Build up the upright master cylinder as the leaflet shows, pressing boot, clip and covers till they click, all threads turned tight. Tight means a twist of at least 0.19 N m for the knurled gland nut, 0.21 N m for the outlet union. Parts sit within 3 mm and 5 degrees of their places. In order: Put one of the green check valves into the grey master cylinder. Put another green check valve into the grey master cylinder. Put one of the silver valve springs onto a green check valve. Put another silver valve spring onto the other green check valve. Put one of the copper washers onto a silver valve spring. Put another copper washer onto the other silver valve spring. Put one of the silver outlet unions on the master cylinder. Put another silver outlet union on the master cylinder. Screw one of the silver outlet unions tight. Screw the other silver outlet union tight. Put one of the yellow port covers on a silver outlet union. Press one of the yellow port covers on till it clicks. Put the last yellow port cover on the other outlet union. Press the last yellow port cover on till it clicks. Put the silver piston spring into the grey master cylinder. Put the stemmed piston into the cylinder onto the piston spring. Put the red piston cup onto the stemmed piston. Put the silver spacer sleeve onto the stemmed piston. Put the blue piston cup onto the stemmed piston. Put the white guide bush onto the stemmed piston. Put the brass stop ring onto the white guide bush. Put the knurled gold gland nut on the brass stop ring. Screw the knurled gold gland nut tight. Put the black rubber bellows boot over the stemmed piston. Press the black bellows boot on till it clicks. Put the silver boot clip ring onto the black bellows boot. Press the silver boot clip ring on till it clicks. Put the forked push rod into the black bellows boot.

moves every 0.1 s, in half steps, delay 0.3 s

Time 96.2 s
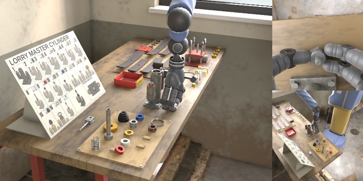C525 R541657554500600500451500413020t500477658i515520660m485520660e566526647

R500408498500430498500e520432501
R498408498500428498500e522430502
R494410497500428498500e524432502
R478420496500430498500
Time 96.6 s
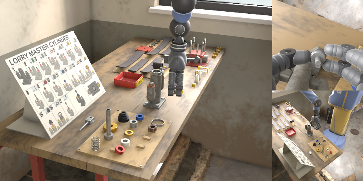C525 R542640554500600500493500400020t500477658i515520660m485520660e570513648

R456434495500430498500
R434466493502430498500
R420496491502430500500e482490463
R422520492500432500500e476502460
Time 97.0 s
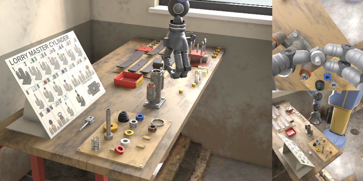C525 R538622554500600499545499411020t500477658i515520660m485520660e575498648

R434528493500438500500e477510466
R458536497500454500500e480518474
R480536497500472502500
R496522497500486502500
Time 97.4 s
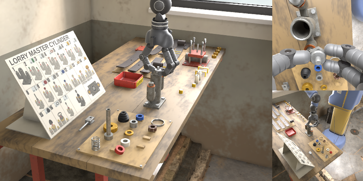C525 R522622552501600500583499444020t500477658i515520660m485520660e572495641

R500506498
hold
hold
hold
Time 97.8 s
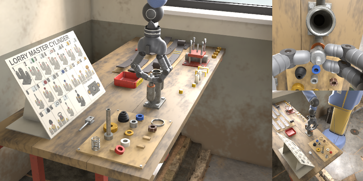C525 R517628552501600500592499460020t500477658i515520660m485520660e569497637

R504502499
R505506497i500495497
R505506497
hold
R502500498
